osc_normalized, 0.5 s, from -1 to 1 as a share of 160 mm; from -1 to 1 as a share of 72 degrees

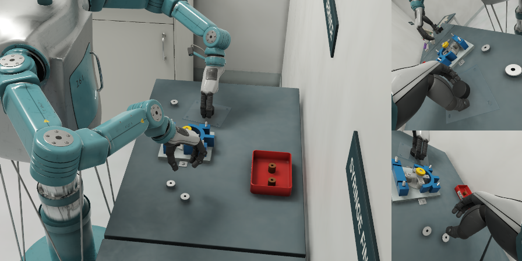R 438 -182 95, 0 0 -100, 86 50 0, 35, tips 15 22 124, 24 72 125, 6 72 125. L 463 178 23, 0 0 -100, 0 100 0, 52, tips 15 -14 124, 23 -80 126, 6 -80 125. Base. Camera 600 -1296 1062, -9 79 -61, 99 12 0

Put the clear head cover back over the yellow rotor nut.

[0.031, -0.188, -0.277, 0.002, -0.002, 0.101, 0.27, 0.000, 0.000, 0.000, 0.000, 0.000, 0.000, 0.000, 0.000, 0.000, 0.000, -0.001, 0.002, 0.000, 0.000, 0.000, -0.07, 0.000, 0.000, 0.000, 0.000, 0.000, 0.000, 0.000, 0.000, 0.000, 0.000, 0.000, 0.000]
